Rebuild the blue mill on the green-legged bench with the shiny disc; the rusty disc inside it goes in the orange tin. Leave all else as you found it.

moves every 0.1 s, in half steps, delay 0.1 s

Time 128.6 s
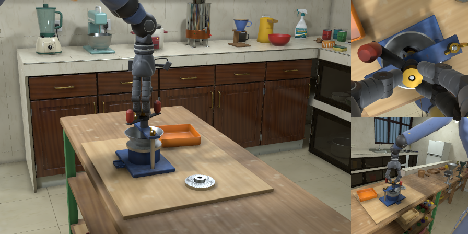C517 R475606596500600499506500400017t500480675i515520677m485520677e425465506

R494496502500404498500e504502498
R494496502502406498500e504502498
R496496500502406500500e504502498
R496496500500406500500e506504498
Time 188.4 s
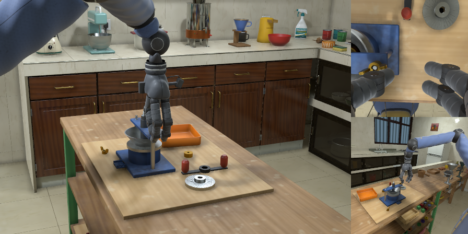C517 R488613563500600500533500406040t500468676i515531678m485530678e462500461

R507498547500510498500
R485496545500510498500
R466496534500510498500t500497501
R455496519500510498500t500496501
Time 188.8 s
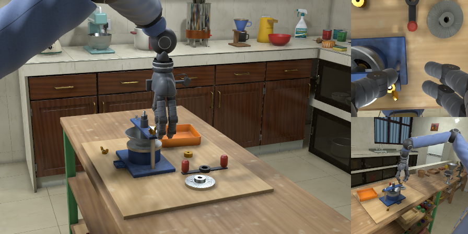C517 R489613572500600500525500403036t500471676i515531678m485530678e463500468

R448496502500508500500t500496501e496498494
R449496490500508500500e495498484
R468496492e499502486
hold
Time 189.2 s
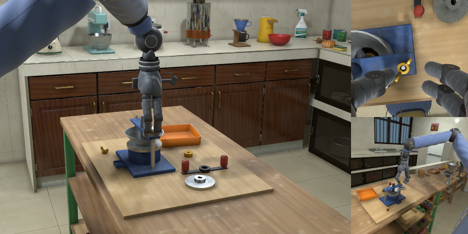C517 R479613572501600500519500402040t500468677i515531678m485530678e462499466

R498500502500500502500t500500499
hold
Rt500505500i500497500m500496500
Rt500504500i500496500m500495500
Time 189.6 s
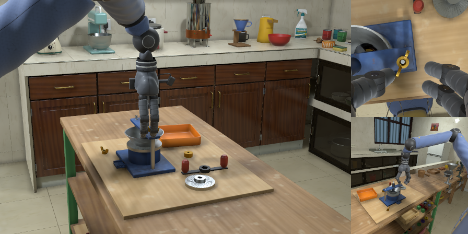C517 R479613572500600500519500402040t500468676i515531678m485530678e462499466

Rt500504500
Rt500505500i500496500m500495500
Ri500496500m500495500
Rt500504500i500496500m500495500
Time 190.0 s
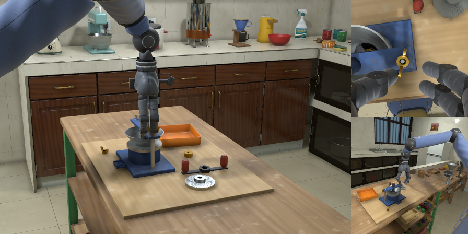C517 R479613572500600500519500402029t500473676i515526678m485524678e462499466

Rt500505500i500496500m500495500
Ri500496500m500495500
Rt500505500i500496500m500495500
Rt500505500i500496500m500495500
